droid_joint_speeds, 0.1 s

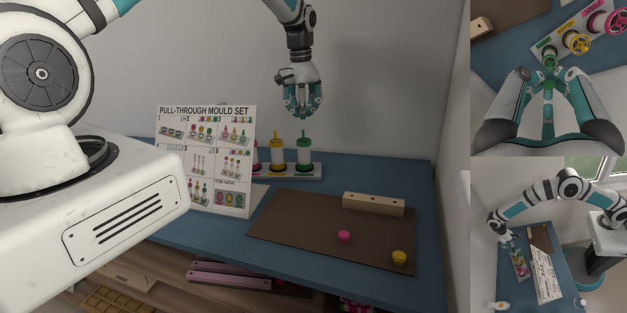R joints -9 57 64 0 60 -24, 738 104 207, -1 0 -100, 85 53 -1, 19, tips 0 -16 145, 15 -6 146, 12 14 146, -11 14 146, -16 -5 145. Torso joints 684. Base. Camera -2 -375 495, 61 67 -42, 68 -72 -13

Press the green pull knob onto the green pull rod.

[-0.01, 0.07, -0.01, 0.00, -0.06, 0.01, 0.98, 0.000, 0.000, 0.000, 0.000, 0.000, 0.000, 0.000, 0.000, 0.000, 0.000, 0.000, 0.000, 0.000, 0.000, 0.000, 0.000, 0.000, 0.000, 0.00]
